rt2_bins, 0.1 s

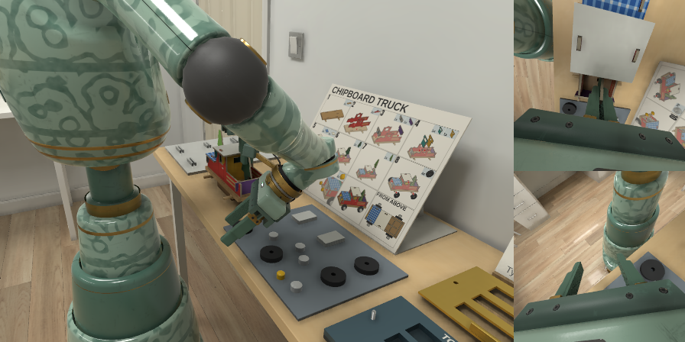R 222 -271 72, -67 25 -70, 34 94 0, 62. L 322 -37 116, 0 1 -100, 99 13 1, 4. Base. Camera 79 -873 450, 28 88 -39, 95 -31 0

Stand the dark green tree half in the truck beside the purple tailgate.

0 128 128 128 128 128 128 111 127 128 126 126 127 130 255 128 128 128
